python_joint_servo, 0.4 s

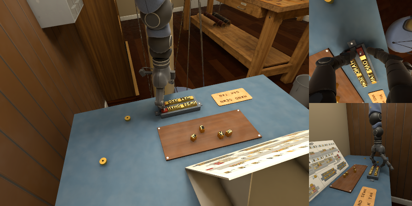R joints -3 107 -77 122 -11 -15 -1, 142 -695 47, -2 -1 -100, -14 99 0, 77, tips 0 -24 173, 15 25 177, -15 125 156. Torso joints 885. Base. Camera 353 -1179 528, -34 65 -68, 92 38 -10
arm.servo_j([-0.058, 1.874, -1.336, 2.124, -0.193, -0.255, -0.024])
arm.gripper.move(0.077)
arm.move_thumb(0.000, -0.024, 0.173)
arm.move_index(0.015, 0.025, 0.177)
arm.move_middle(-0.015, 0.125, 0.156)
torso.move(0.885)
base.move(0.000, 0.000, 0.000)

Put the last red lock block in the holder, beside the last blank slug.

arm.servo_j([-0.057, 1.873, -1.334, 2.121, -0.194, -0.252, -0.025])
arm.gripper.move(0.089)
arm.move_thumb(0.000, -0.035, 0.179)
arm.move_index(0.015, 0.024, 0.179)
arm.move_middle(-0.015, 0.127, 0.155)
